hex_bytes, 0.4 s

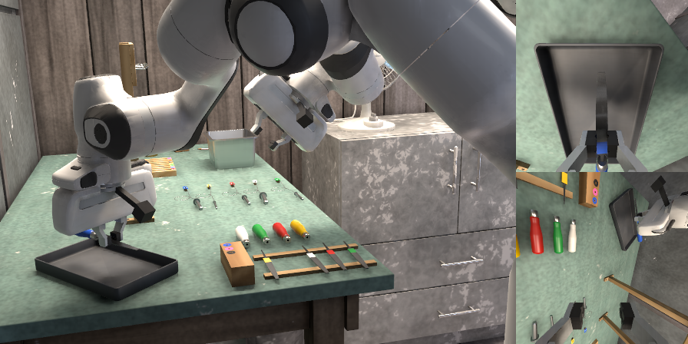R 10 218 1202, -66 71 -26, -66 -71 -26, 39. L -274 349 974, -2 100 3, -60 1 -80, 11. Camera 424, -1 24 97, 100 3 0

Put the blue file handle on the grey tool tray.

8008008008008008008417FE80785C7ED8007F4FFF
